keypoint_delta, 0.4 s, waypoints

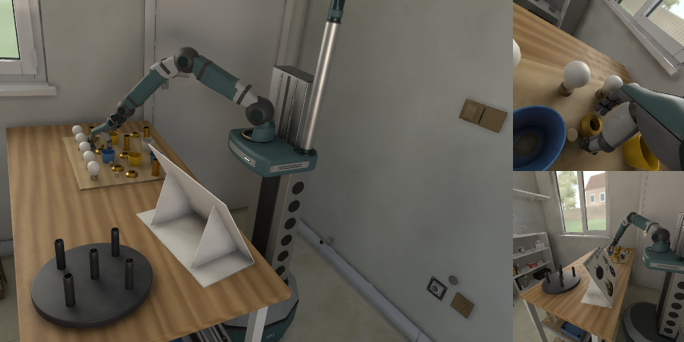R -588 769 1571, 0 100 0, -98 0 20, 58, tips 15 10 124, 21 83 126, 4 84 125. Base. Camera 796, 6 44 89, 99 -14 0

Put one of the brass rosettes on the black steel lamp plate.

R501505500492499502508499498t500504500i500495500m500495500 B500500500
